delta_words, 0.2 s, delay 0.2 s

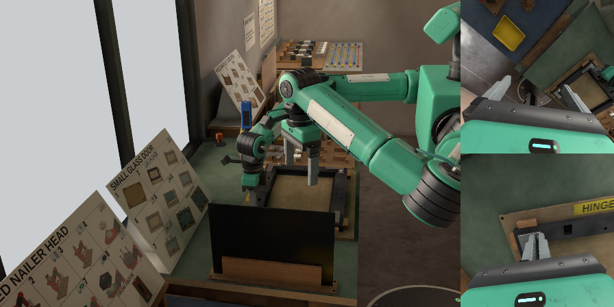R 30 779 1344, 0 100 0, 23 0 97, 8. L 138 513 1037, 1 100 0, -33 0 94, 110. Base. Camera 821, -2 41 91, 100 6 0

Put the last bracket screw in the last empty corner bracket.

R right 1 open 16 L right 0 B500500500
